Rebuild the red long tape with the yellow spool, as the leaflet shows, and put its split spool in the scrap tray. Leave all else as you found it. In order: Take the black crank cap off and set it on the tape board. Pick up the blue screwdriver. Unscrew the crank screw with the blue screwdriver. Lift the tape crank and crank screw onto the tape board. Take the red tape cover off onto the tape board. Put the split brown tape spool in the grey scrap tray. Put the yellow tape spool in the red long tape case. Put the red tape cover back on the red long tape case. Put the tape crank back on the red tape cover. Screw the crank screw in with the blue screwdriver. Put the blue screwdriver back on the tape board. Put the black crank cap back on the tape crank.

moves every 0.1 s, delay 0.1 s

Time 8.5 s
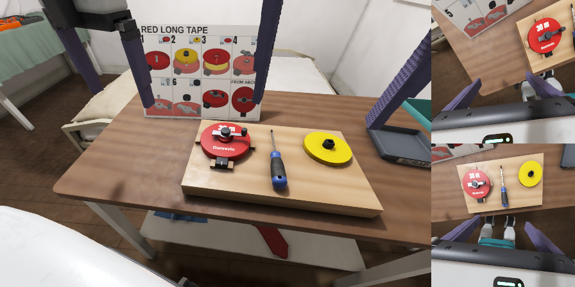C545 R533535298500600500592500460128e584481244 L454550331500600500592500461128e395491285 E523545

hold
R500498500 L500498500
R500494500e500494500 L500494500e500494500
R500488500e500487500 L500488500e500487500
R500483500e500482500 L500483500e500482500
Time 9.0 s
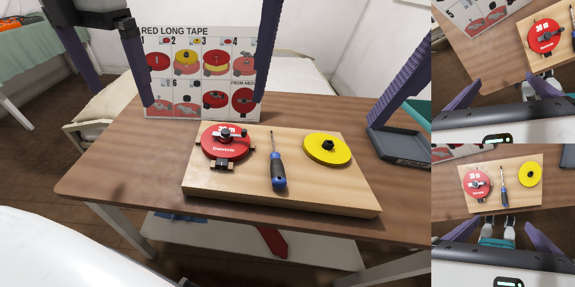C545 R533535298500600500592500460128e584482244 L454550331500600500592500461128e395492285 E523545

R500479500e500480500 L500479500e500480500
R500474500e499479500 L500474500e501478499
R500476500e499479500 L500476500e501479499
R500480500e500480500 L500480500e500480500
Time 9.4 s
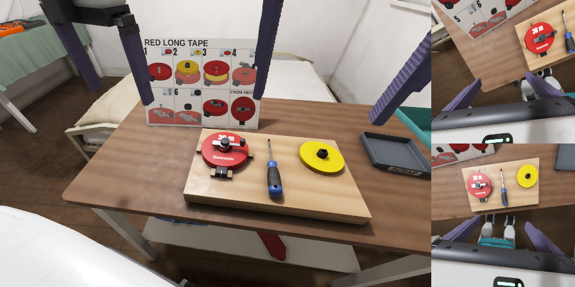C545 R533534298500600500592500460128e584482244 L454548331500600500592500460128e396492284 E523545

R500482500e500480500 L500481500e500480500
R500481500e500480500 L500481500e500480500
R500479500e500480500 L500480500e500480500
R500479500e500480500 L500479500e500480500
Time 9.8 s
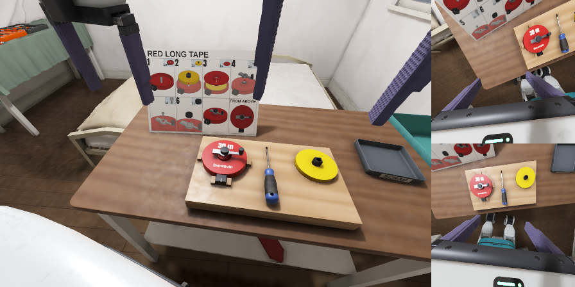C545 R533534298500600500592500460128e584481244 L454549331500600500592500460128e396491284 E523545

R500481500e500480500 L500481500e500481500
R500482500e500481500 L500481500e500481500
R500481500e500481500 L500481500e500481500
R500481500e500481500 L500481500e500481500
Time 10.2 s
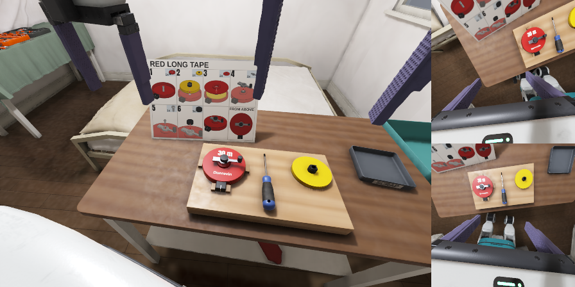C545 R533534298500600500592500460128e583481244 L454548331500600500592500460128e396491284 E523545

R500482500e501481500 L500482500e500481500
R500481500e500481500 L500481500e500481500
R500480500e500481500 L500481500e500481500
R500481500e500481500 L500482500e500481500
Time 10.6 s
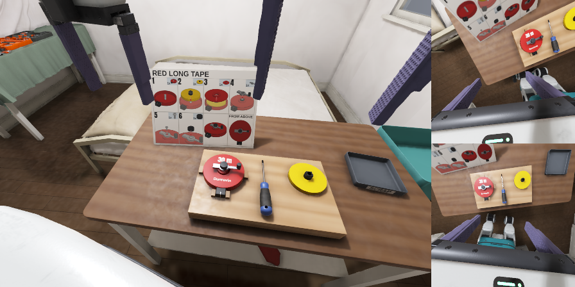C545 R533534298500600500592500460128e584481244 L454548331500600500592500460128e396491284 E523545

R500484500e501481500 L500484500e499482501
R500489500e502483501 L500488500e498484501
R500494500e502490500 L500494500
hold
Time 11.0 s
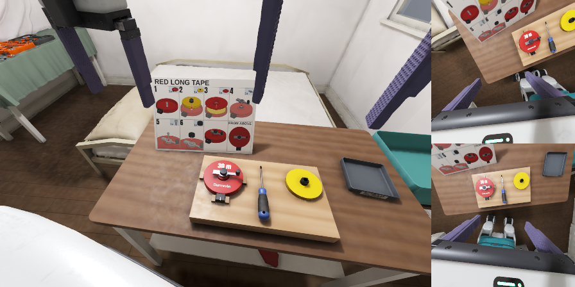C545 R533536298500600500592500460128e584481244 L454551331500600500592500460128e395492285 E523545

hold
hold
hold
hold
B500500496
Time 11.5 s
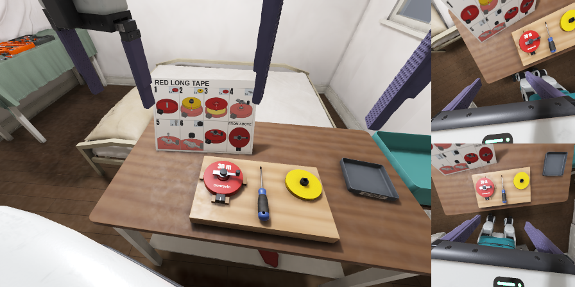C545 R533536298500600500592500460128e584481244 L454550331500600500592500460128e395492284 E523545

B500500485
B500500471
R502500500 B500500458
L502500500 B500500447
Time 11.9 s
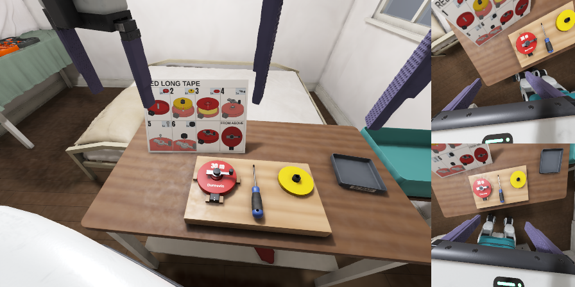C545 R533536298500600500592500460128e584481246 L454550331500600500592500460128e394492282 E523545

B500500438
B500500432
B500500430
B500500430
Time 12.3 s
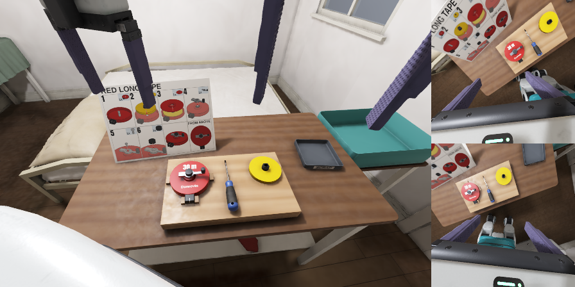C545 R533536298500600500592500460128e583481246 L454550331500600500592500460128e394491282 E523545

B500500433
B500500439
B500500449
B500500460
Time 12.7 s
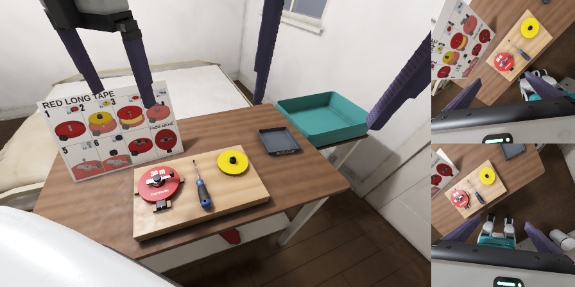C545 R533536298500600500592500460128e584481245 L454550331500600500592500460128e394491283 E523545

B500500473
R499500500 L499500500 B500500487
L498500500 B506500497
B520500501
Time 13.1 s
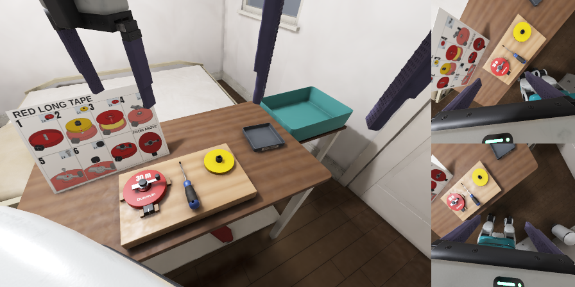C545 R533535298500600500592500460128e584481244 L454550331500600500592500460128e395491285 E523545

B535500500
B543500499
B540500499
L500499499 B528500499
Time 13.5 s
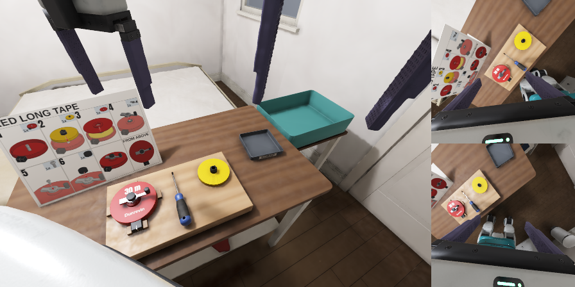C546 R533536298500600500592500460128e584481243 L453551331500600500592500461128e395491284 E523545

B511500501
B500500507
B497500517
B498500528
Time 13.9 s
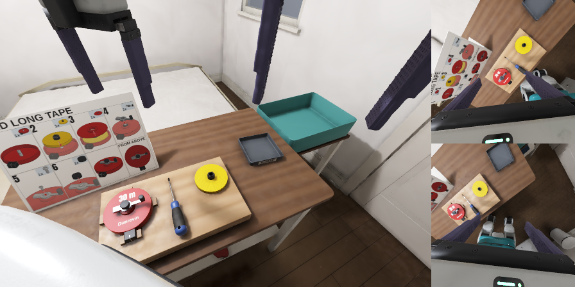C545 R533536298500600500592500460128e584481244 L454550331500600500592500460128e395491285 E523545

R499500502 L499501501 B500500539
R499500501 B501500548
B501500557
B500500564
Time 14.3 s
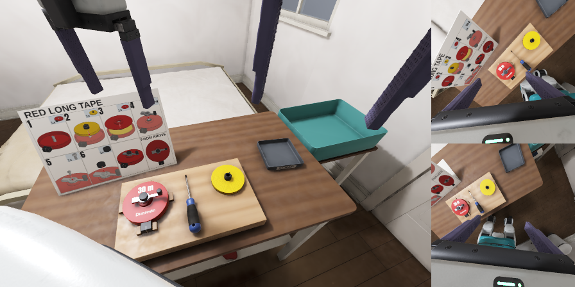C545 R533536298500600500592500460128e584481244 L453550331500600500592500460128e395492284 E523545

L499500500 B500500569
R499500500 B500500573
B500500575
B500500576
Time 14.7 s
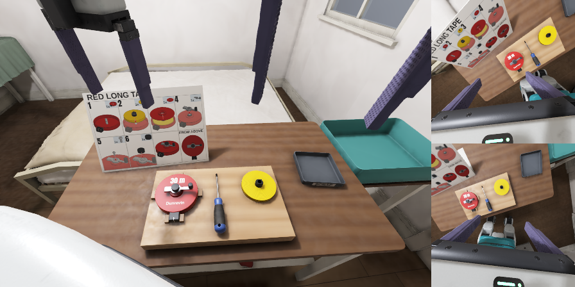C545 R533536298500600500592500460128e584481244 L453550331500600500592500460128e395492284 E523545

B500500574
B500500571
B500500567
B500500561
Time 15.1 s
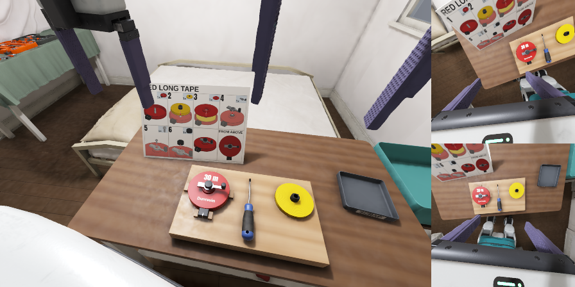C545 R533536298500600500592500460128e584481244 L453550331500600500592500460128e395492284 E523545

B500500553
R501500500 B500500544
L501500500 B500500534
B500500523
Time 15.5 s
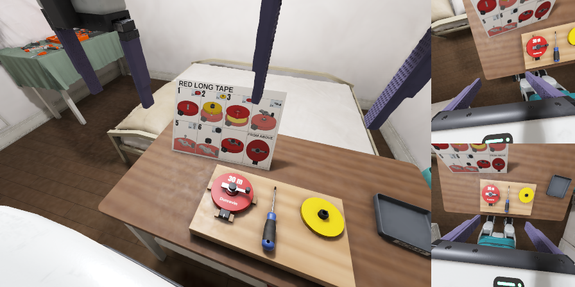C545 R533536298500600500592500460128e584481244 L453550331500600500592500460128e395492284 E523545

B500500512
R501500500 L502499500
hold
hold
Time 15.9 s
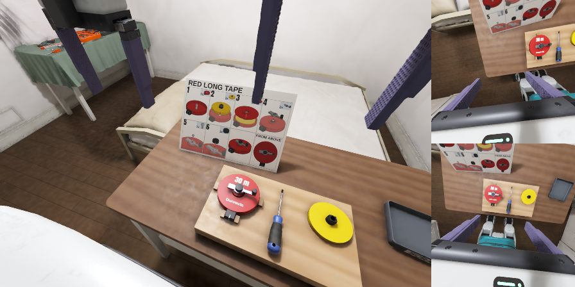C545 R533536298500600500592500460128e584481244 L454550331500600500592500460128e395491285 E523545

hold
hold
E491501
E467505
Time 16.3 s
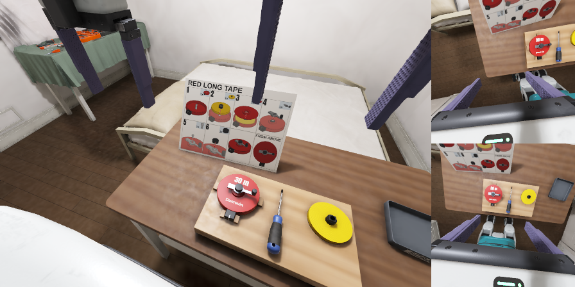C546 R532536299500600500593500462128e584481246 L452550330500600500593500462128e394491282 E522545

E435510
E409515
E400516
E412514
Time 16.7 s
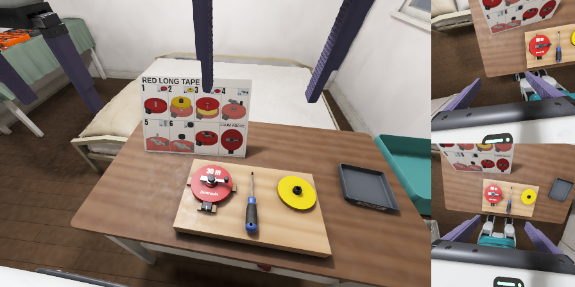C549 R508534305500600500600500494128e574480271 L422549309500600500600500494128e383490246 E504548

E442509
hold
hold
hold
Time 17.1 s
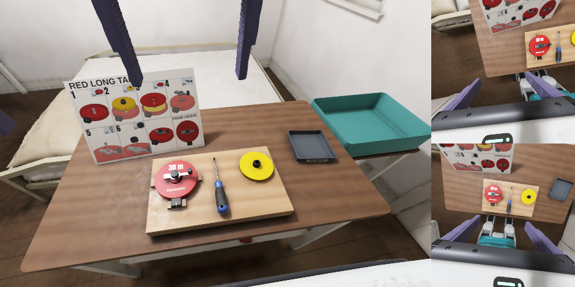C550 R493534305500600500599500513128e564480285 L408548292500600500599500514128e382490222 E492550

hold
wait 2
R499505501500500500460 L501503499501502499460
R496512502500500500460 L501506498502504499460
R493522504500500500460 L501511495503507498460
